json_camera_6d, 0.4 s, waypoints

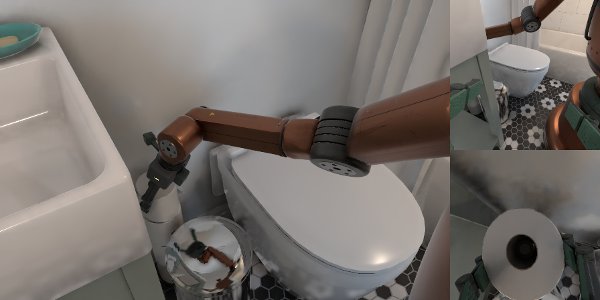R -183 118 1028, -32 53 78, 50 -61 62, 92. L -129 295 353, 55 -22 81, 74 57 -35, 138. Camera 1194, -4 -73 -69
{"right": {"position": [-0.183, 0.118, 1.028], "rotation": [-0.807, -0.586, 0.071, 0.496, -0.609, 0.619], "gripper": 0.092}, "left": {"position": [-0.129, 0.295, 0.353], "rotation": [0.380, -0.796, -0.471, 0.745, 0.565, -0.355], "gripper": 0.138}}

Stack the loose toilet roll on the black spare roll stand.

{"right": {"position": [-0.182, 0.122, 1.031], "rotation": [-0.807, -0.586, 0.070, 0.496, -0.610, 0.618], "gripper": 0.090}, "left": {"position": [-0.129, 0.295, 0.353], "rotation": [0.380, -0.796, -0.471, 0.745, 0.565, -0.355], "gripper": 0.138}}
